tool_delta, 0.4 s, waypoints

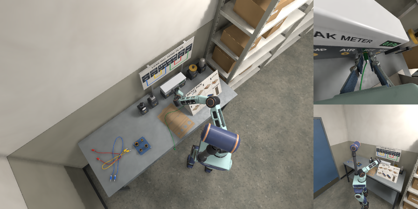R 129 1795 902, 11 63 77, 58 -67 46, 20. Base. Camera 2737, -5 92 38, 100 6 0

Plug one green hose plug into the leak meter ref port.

R502500495500500500508
